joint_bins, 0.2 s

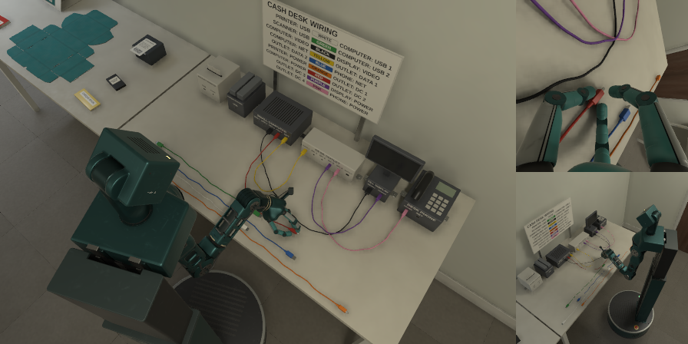R joints 29 -1 121 -13 -80 120, 338 -289 24, -20 -71 -67, -92 -9 37, 25, tips 0 -21 152, 18 10 153, -18 10 152. Torso joints 595. Base. Camera -212 -349 1292, 50 17 -85, 28 -96 -3

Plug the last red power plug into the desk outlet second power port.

129 127 125 128 131 128 42 128 128 128 128 128 128 128 128 128 128 128 128 128
